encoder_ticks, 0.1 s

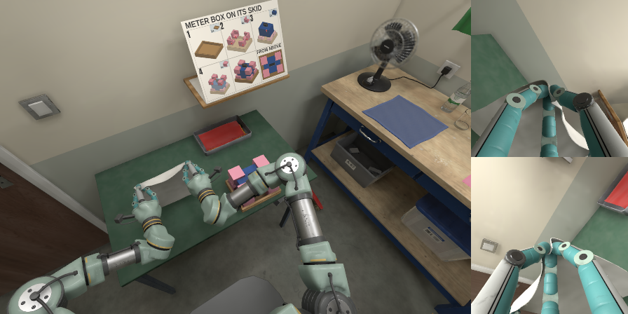R joints 102 27 -116 117 37 -103 -35, 652 -101 273, 99 1 -10, -10 0 -100, 1, tips 0 -7 148, 7 6 149, -6 6 148. L joints 101 25 -116 116 38 -106 -34, 652 94 263, 99 1 -11, 11 0 99, 1, tips 0 7 149, 7 -5 149, -8 -6 149. Torso joints 326. Base. Camera 140 -18 993, 51 -29 -81, -50 -87 0
3209,2355,727,3384,2465,873,1651,1,0,-7,148,7,6,149,-6,6,148,3193,2334,730,3373,2481,845,1665,1,0,7,149,7,-5,149,-8,-6,149,326,0,0,2048

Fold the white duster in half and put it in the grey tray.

3209,2355,727,3385,2465,873,1651,0,0,5,142,-7,-4,140,6,-3,140,3193,2334,730,3373,2481,844,1666,0,0,-6,142,-7,4,140,7,3,140,326,23,-56,2049
